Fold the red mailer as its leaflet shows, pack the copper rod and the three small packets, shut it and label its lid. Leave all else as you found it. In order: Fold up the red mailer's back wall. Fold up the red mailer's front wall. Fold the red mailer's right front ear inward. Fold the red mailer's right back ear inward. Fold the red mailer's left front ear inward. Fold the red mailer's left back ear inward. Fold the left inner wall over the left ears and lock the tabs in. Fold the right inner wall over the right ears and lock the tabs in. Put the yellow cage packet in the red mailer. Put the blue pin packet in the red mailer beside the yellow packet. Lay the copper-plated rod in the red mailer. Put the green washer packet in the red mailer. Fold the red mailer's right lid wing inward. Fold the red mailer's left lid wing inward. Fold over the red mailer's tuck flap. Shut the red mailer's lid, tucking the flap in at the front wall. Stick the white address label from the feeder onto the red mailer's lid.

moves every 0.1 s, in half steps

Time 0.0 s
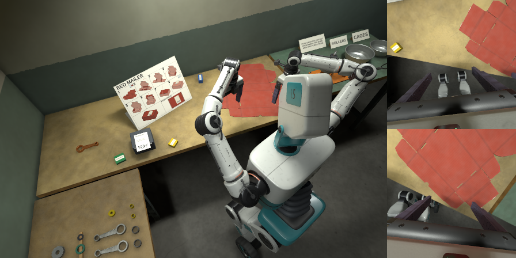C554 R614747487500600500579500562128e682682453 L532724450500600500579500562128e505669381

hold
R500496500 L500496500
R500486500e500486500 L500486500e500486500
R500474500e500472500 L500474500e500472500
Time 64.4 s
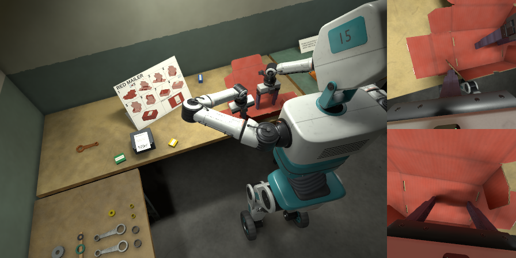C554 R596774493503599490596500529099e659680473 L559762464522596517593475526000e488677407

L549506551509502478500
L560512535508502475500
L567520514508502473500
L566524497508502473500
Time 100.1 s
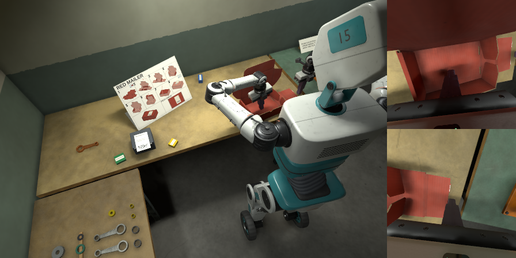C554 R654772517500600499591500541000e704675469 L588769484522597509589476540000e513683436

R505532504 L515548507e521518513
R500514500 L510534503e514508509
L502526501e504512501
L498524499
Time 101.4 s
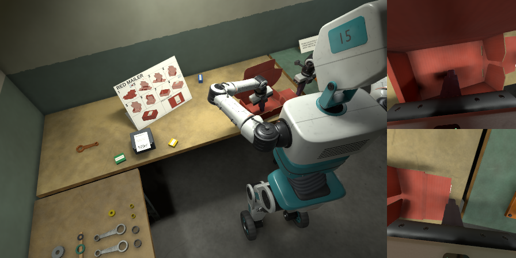C554 R654775517501600501591499541000e703677470 L590774485522597511589475539000e517687437

R487498500
R487490500
R485484500
R482478498
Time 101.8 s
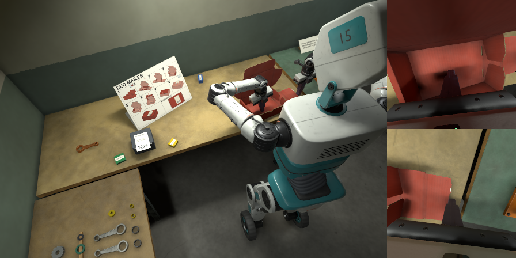C554 R653773517501600501591498541000e703676470 L590774485522597510589475539000e517687437

R478472497
R471464493
R463462491e494478500
R457466484496498507500e491480501
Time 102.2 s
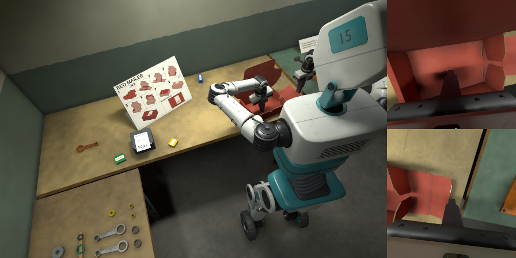C554 R651766516502600501591498541000e702672470 L590774485522597510589476540000e517687437

R450474480494498513500e496488501
R447490475488500526500
R446512473482500536500
R462530482483502535500
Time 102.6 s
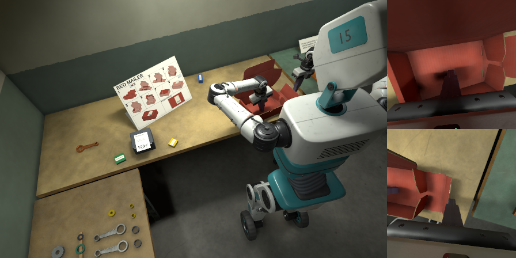C554 R641762511487599494590515542000e704673469 L590774485522597511588475540000e516687437

R474536490487502529500
R482540497491500522500
R486536498495500515500
R487510496504500508500
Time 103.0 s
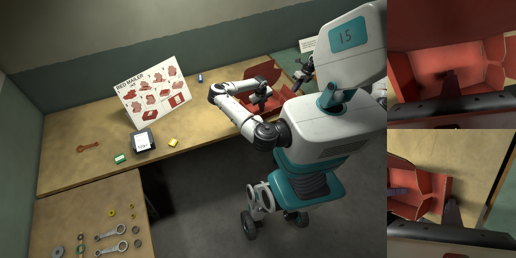C554 R638769510471595487586531540000e707681468 L590774485522597511589476540000e516687437

R485482495514500502500
R481466494520500498500
R477462493522500496500
R473464492522502496500e506458494
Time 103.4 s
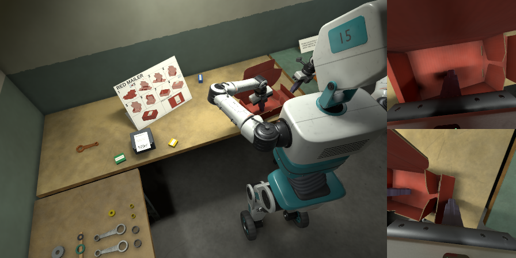C554 R635763508471596500586526543000e712676466 L590774485522597510589476540000e517687437

R468464488521502498500
R464468487521502498500
R464472487521502498500
R463478484522502496500
